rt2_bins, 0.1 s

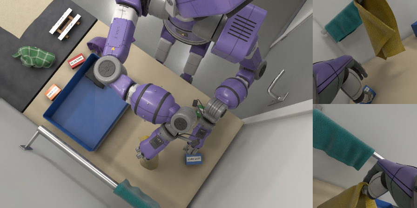R 540 96 316, 26 -14 -96, 87 -41 29, 0, tips 13 45 122, 19 59 126, 3 59 126, -12 51 122. L 432 236 107, 33 -1 -94, -94 3 -33, 40, tips 15 -19 124, 21 -74 126, 4 -75 125, -12 -74 121. Base. Camera 498 108 1302, -13 -7 -99, -44 90 0

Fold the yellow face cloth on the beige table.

0 131 135 126 129 130 119 255 128 128 128 128 128 128 128 128 128 128 128 128 124 129 126 129 133 128 148 128 128 128 128 128 128 128 128 128 128 128 128 128 128 128
